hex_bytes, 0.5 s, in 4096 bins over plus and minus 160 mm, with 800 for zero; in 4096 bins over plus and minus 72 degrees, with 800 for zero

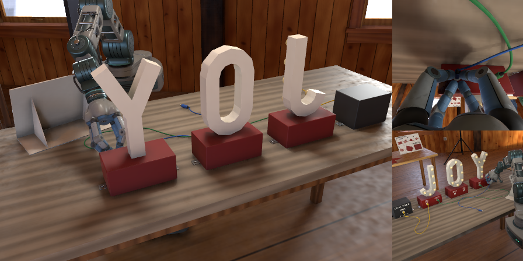R -255 540 899, 31 76 -57, 87 -46 -14, 15, tips 0 -20 158, 19 0 157, 0 14 155, -12 0 154. Base. Camera 599, -1 47 88, 100 3 0

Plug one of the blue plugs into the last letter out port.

80F7EF7DF800800800D368008008007F880080880085781778B800822800800800
